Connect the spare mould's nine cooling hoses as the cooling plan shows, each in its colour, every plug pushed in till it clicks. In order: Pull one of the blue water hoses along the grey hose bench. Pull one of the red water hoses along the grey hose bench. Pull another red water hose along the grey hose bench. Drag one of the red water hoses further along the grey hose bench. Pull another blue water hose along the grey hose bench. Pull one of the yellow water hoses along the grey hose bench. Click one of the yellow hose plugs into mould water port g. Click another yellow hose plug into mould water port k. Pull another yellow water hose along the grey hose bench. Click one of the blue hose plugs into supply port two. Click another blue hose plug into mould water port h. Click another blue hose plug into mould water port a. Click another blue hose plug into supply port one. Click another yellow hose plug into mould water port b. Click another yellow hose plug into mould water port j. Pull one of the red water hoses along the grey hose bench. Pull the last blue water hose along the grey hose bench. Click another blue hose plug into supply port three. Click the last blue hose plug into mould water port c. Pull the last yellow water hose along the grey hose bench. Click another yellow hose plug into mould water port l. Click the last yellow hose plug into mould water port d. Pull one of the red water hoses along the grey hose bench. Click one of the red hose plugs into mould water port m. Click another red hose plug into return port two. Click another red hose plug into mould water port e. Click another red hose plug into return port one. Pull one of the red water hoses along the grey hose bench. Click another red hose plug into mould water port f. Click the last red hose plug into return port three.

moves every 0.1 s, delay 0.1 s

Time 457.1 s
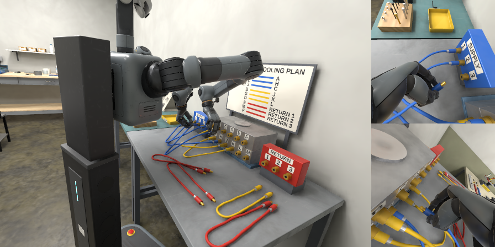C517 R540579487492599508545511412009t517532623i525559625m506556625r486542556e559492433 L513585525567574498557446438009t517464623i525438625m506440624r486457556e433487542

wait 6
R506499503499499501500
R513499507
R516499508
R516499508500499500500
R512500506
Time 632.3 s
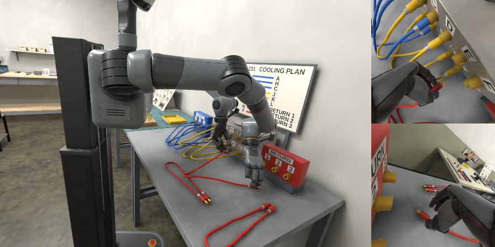C517 R577603412505600503484504401026t517526623i525568625m506568624r487540566e531503383 L557590455542571443542429443009t517463622i525436624m506440625r487458557e505505534

R501515500501501499500t500503499i500498499m500498499r500501500
R500510499t499493502i500503501m500503501
Rt499487504i501507502m500506503r500500502
R500503499t499491502i500503501
Rt500497501i500503501
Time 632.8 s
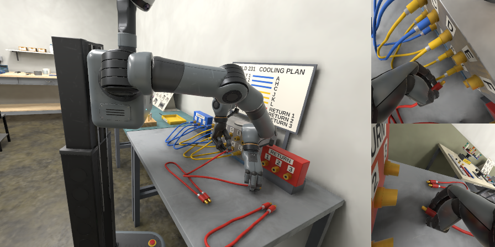C517 R577607413506600504483505402024t517525624i525566624m506566624r487540566e531507384 L557590455542571443541429443009t517463622i525436624m506440625r487458557e505505534

Rt500501500
Ri500503501m500503502 L500500499
R500503499m500504502
R501504499
Ri500503501m500505502
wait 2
Rt500505500i500496500m500498501
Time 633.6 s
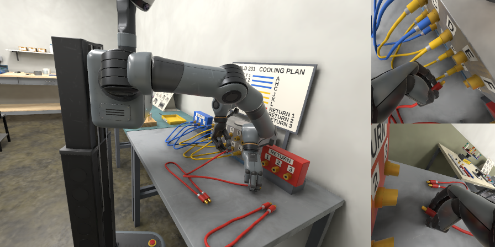C517 R577607413506600504483505402024t517526624i525567625m506566624r487540566e531507384 L557590455542571443541429443009t517463622i525436624m506440625r487458557e505505534

R500505499t500506500i499495500m500496501
Rt500506500i499494500
R501505501501500500500t500505500i499494500m500496501
Rt500501500i499494500m500501501
Rt500504499i500497499m500499500
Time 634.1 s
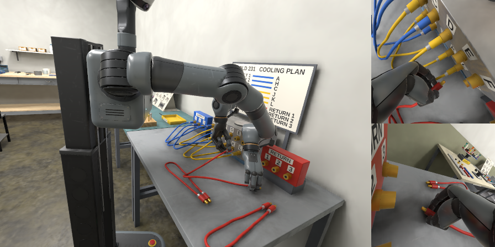C517 R577607412506600503483504402014t517531624i525562626m506562625r487540566e531507384 L557590455542571443541429442009t517463622i525436624m506440625r487458557e505505534

Rt502518494i499491497m500493497r500500498
Rt504530488i499485494m500487494r500500497
R500505502t505535484i499482493m500484493 L501500501
Rt505533484m500484492r500500497
Ri498481492r500500497
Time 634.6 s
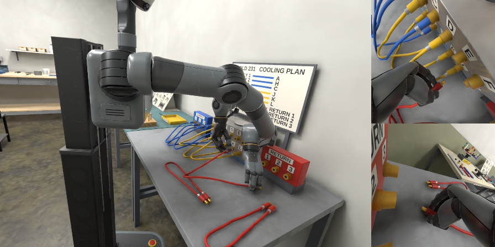C517 R577607412506600503483504402010t516534623i525561625m506561624r487540563e531507384 L557590455542571443541429442009t517463622i525436624m506440625r487458557e505505534

Rt505532485
R500502502r500500497
R500496502500499499500
R499487501500500496500
R499475500499500493500r500501498 L500500499
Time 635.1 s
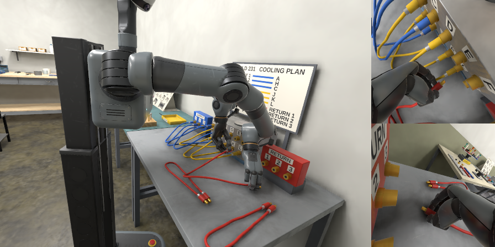C517 R577605413509600503483505402010t516534623i525561625m506561624r487540559e532504383 L557590455541571443542429443009t517463622i525436624m506440625r487458557e504505534

R498472499499500493500
R498478499499501495500
R499487500499500497500r500501499
L501500500
hold
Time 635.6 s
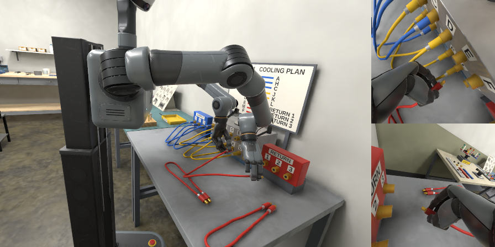C517 R577595413518598502484505401010t516534623i525561625m506561624r487542557e531495381 L557590455542571443542429443009t517463622i525436624m506440625r487458557e505505534

hold
hold
R499495499499500498500 L499498500
R498489497499500495500e497483499 L500496499501500499500
R495482488502499492500 L502493496505500500500
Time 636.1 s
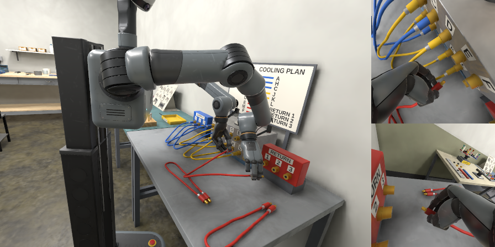C517 R577593412521598502484505401010t516534623i525561625m506561624r487542557e531492381 L558589455542571443541430442009t517463622i525436624m506440625r487458557e505505533

R492479479505497490500 L504492492510501502500
R491484473509495492500 L506494491513502505500
R490490473511493495500 L506498492515502506500
R491494477511493497500 L506501495515502507500
R491496482511493498500 L505502497515503507500
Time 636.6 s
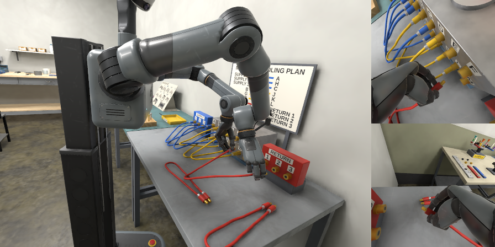C517 R573585399532592521496523403010t516534623i525561625m506561624r487542557e526476361 L560588452532586461545450426009t517463622i525436624m506440625r487458557e515503520

R492497488511493498500e485495461 L504504499515503507500
R492498492512493498500e485502460 L504507498515502506500
R493499497512492497500e486502467 L504509493515503505500
R495500503511492495500e488501477 L502513489516503505500
R497500513511493494500e493501487 L501517484514502503500
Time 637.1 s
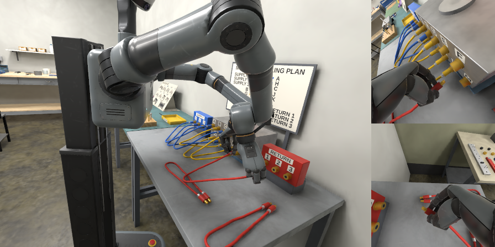C517 R570584397532583545511544411010t516534623i525561625m506561624r487542557e519476343 L562592450518597486545479413009t518463622i525436624m506440625r487458557e524506501

R498499520510493493500 L501519482511502502500
R499499516507494495500 L501516487506501502500
R499499508504496497500 L502512495
L502506499500500500500
R499499501501500500500 L500502500
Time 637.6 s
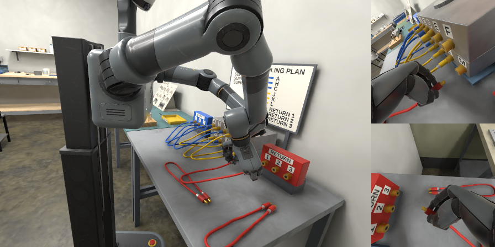C517 R569583404533574558523553418010t516534623i525561625m506561624r487542557e518476341 L563600445515599496544490411009t518463622i525436624m506440625r487458557e526512488

R499499499 L499500500
hold
L501500500
R500500500 L506499503
L511499507
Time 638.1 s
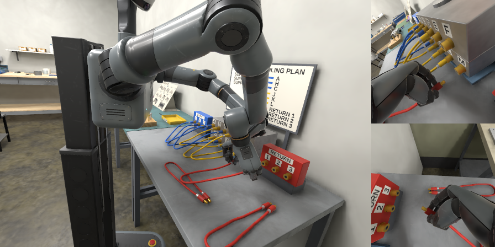C517 R569583404533574558522554419010t516534623i525561625m506561624r487542557e518476340 L564600445515599496544490411009t518463622i525436624m506440625r487458557e526512488

L515499509
L516499509
L512499507
L507500504
L505500503
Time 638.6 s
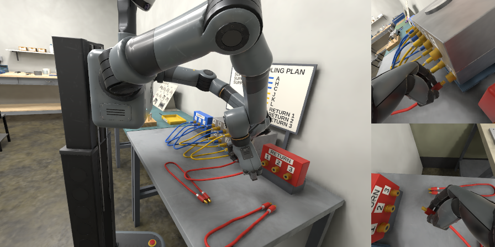C517 R569583404533574558522554419010t516534623i525561625m506561624r487542557e518476340 L571600449514599496544490411009t517463622i525436624m506440625r487458557e526512488

L505500502
L505500502
L504500502
hold
Lt504471486i499516495m500518491r500499499
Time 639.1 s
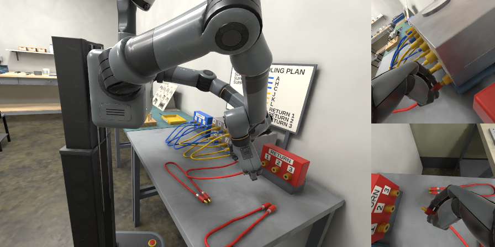C517 R569583404533574558522554419010t516534623i525561625m506561624r487542557e518476340 L573600450515599496544490411009t517464622i525436624m506440625r487458557e526512488

L501500501
hold
hold
R500500501 L501499502500501500500
L501497501
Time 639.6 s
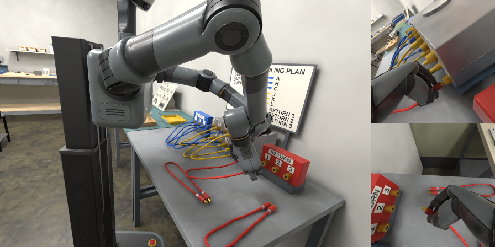C517 R569583404533574558522554419010t516534623i525561625m506561624r487542557e518476340 L573599451515599496544490411009t517464622i525437624m506440625r486457556e526512488

R500500500 L502496501500501500500
L503496501500502500500
L505497502499501499500
L507498502498500498500
L507498503498500498500
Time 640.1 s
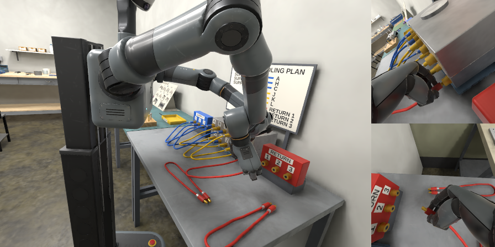C517 R569583404533574558522554419010t516534623i525561625m506561624r487542557e518476340 L574598451515599494542488410009t517464622i525436624m506440625r486457556e526511489

L508498503498500498500
L509498502498500498500
L510498502498500498500
L510498502498500498500
L511498503498500497500
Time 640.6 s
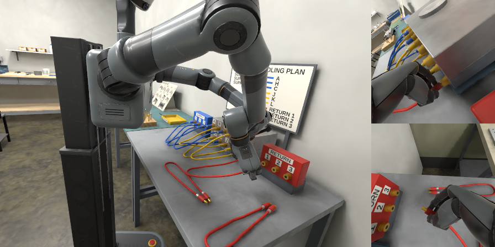C517 R568583404533574558522554419010t516534623i525561625m506561624r487542557e518476340 L574598451516598490542484411009t517463622i525436625m506440625r486457556e525511491

L510499503498500497500
L510499504498500497500
L508499504498501497500
L507499505498501497500
L507499505498500498500
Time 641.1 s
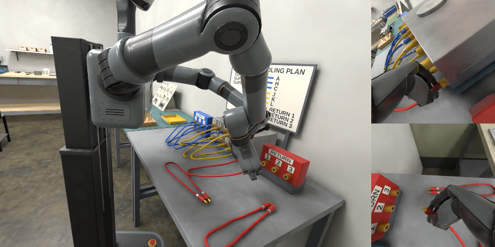C517 R568583404533574558522554419010t516534623i525561625m506561624r487542557e518476340 L575598452519597486541480411009t517464622i525436624m506440625r486457556e525510495

L507498505498500498500
R502501501 L508498505498500498500
Rt506531486m500483492r500501499 L508498503
L506498502499499498500
L503498501
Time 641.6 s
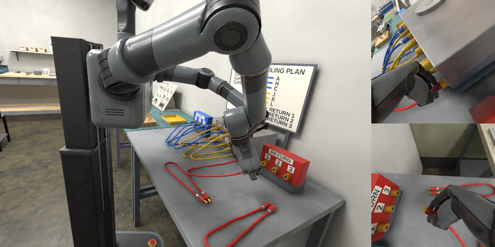C517 R569583404533574558522554419010t517534623i525561625m506561624r486543556e518476340 L575598452520597483541476412009t516464622i525437624m506440625r486457556e525510497

L500498500500500498500
L499498499
L499498499t504469486i499517494m500519491
hold
L499498499
hold
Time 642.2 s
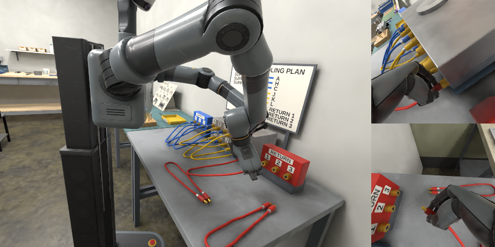C517 R569583404533574558522554419010t518534623i525561625m506560624r486543556e518476340 L575598452521596484541476412009t517464623i525437625m506440625r486457556e524510497

Lm500519491
R499499499 L500499499t503480491i499510496m500512494r500501502
L501499500t501501499i500498499m500497498r500503506
Lt500516501i501490500m500487499r500501506
L501498500t500518501i501488500m500485500r500502507
L499492499502500501500t499517501m500486501r500500506
L494486497504499502500t500507500i500496500m500495500r500501504
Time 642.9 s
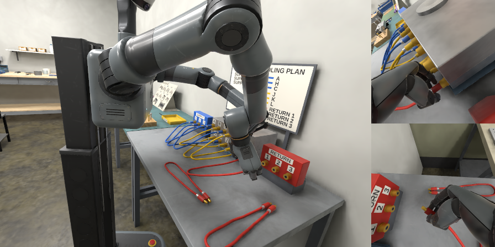C517 R569583404533574558522554419010t518534623i525561625m506560624r486543556e518476340 L575597452521596484541476412034t517478624i526427624m506428624r487460564e525509497

L482485492506498503500t500501500m500499500
Rt504532486 L472487487507497504500i500501500
R500500501 L473491487507497503500m500501500
R500500501 L480496490505498502500
L489499495502499502500
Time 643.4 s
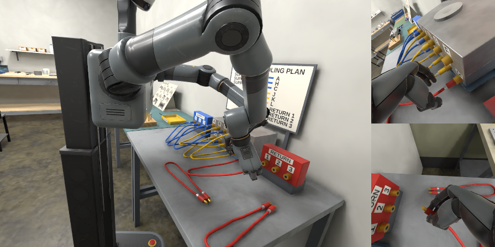C517 R569583404533574558522554419010t517534623i525561625m506560624r486543556e518476340 L564591447516599495546488412040t517481624i526425624m506425624r487460567e526506492

hold
hold
hold
R500496500 L499492501t500503500i500497500m500497500
R501491500500499499500 L498482503t500504500i500496500m500496500
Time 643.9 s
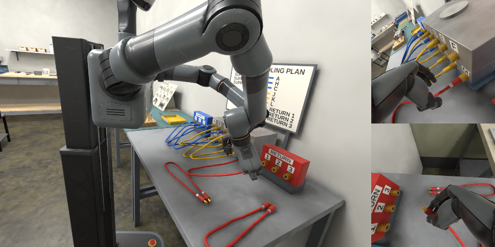C517 R569583404533574558522554419010t517534623i525561625m506560624r486543556e518476340 L562591446515599496546490412040t517481624i526425624m506425624r487460567e526506492

R502485501498498499500 L495470508499501499500
R503480502496498498500 L491461516497502499500
R504479503493496496500 L485462527493503499500
R504482504491493495500 L480469537489504499500
R504488506489492496500 L476477545487505498500
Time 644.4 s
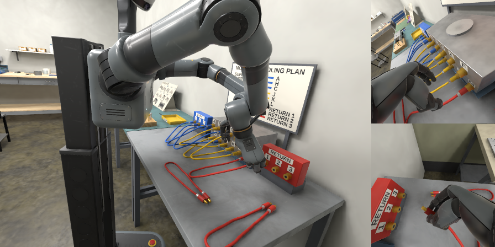C517 R571574404534577554529546416010t517534623i525561625m506560624r486543556e516471341 L557573454517598488542481411047t517485624i526422624m506421624r487460567e519493512

R505493505488493497500 L474484547485506498500
R506496504488493498500 L472490547484506498500
R505500503489494499500e507495520 L471492546483507497500
R505503503489495501500 L470493544483507497500
R506505504489495502500t503532485 L469493542483506498500
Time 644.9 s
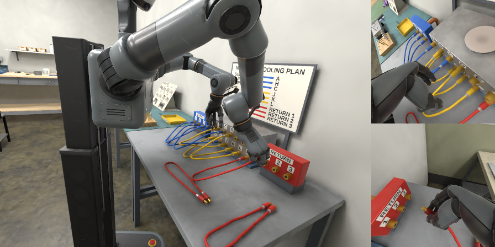C517 R574572407532585541542526413010t517534623i525561625m506560624r486543556e519468352 L541565478521588457530453417047t517485624i526421624m506421624r487460567e483488546

R506509504490495503500 L469493541483506498500
R508512504490496505500 L468492540483506497500
R510515505490497507500 L467491538483507497500
R511519506490497509500 L466490537483507497500e418491489
R513522506491498511500 L467488535483506498500
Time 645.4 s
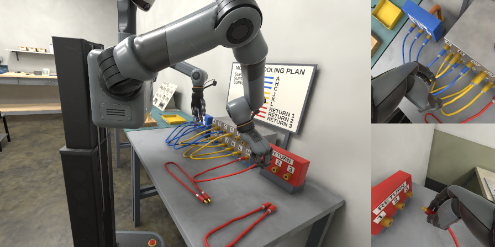C517 R578579409521595525548512413010t516534623i525561625m506560624r486543556e525474363 L522560498519568429516427434047t517485624i526421624m506421624r487460567e435482549

R513522507493498511500 L469486531484506498500
R511518505495499509500 L477489525489505499500
R508512503497500505500 L486492516493503500500
R504506501499500502500 L494496507496502500500
hold
